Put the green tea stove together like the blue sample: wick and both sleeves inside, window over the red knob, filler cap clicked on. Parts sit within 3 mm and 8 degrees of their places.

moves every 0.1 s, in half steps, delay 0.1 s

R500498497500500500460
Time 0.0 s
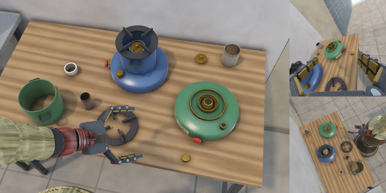C559 R485721354579552533510542410132e433593283

R492502509500498500460
R479506525499496498460
R464514547496490498500
R447520568496484498461
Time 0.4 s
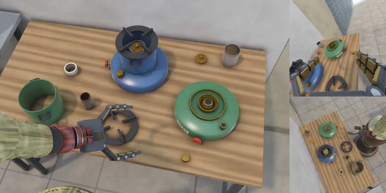C559 R482723357579551534512541410124e432594286

R438524579495480497500
R435524581492476496500
R436526583490472498500
R436526583490470498500
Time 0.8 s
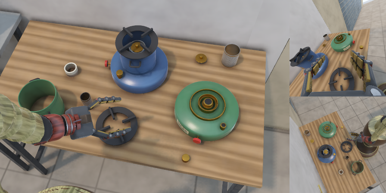C559 R467729376574551543528535411088e427599302

R436526583489466499500
R434526584486464499500
R433526583486464499500
R435526581486464499500
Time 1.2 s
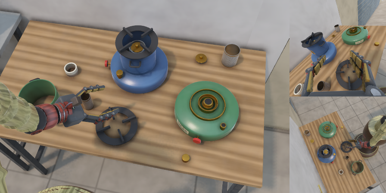C559 R455735391565554553546527416088e423602310

R436524580484464500500
R436524580483464501500
R438524579483464501500
R436526580483464501500
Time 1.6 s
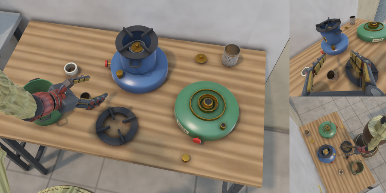C559 R441741408552560560566517427088e420606319

R436528580482464499500
R435526581482466499500
R435526581481468502500
R435528581483468504500
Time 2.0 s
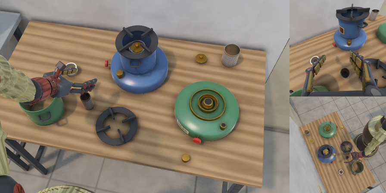C559 R427747425539568562581507442088e417610329

R436530580484470503500
R438530579486474501500
R441528576487478503500
R446528570490480503500
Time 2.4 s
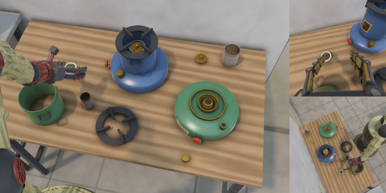C559 R414755442527575560591501458088e413615342

R458524552494486502500
R472520533496490501500
R485510517
hold
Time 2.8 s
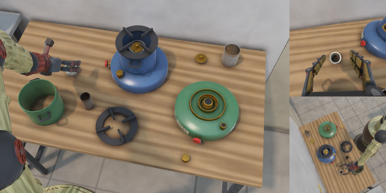C559 R405761453521579558594499466088e410620352

R502496499
hold
hold
hold
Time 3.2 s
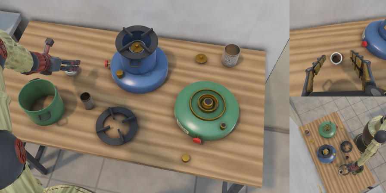C559 R405761453521579558594500467088e410621353

hold
R502494496
hold
R502494496
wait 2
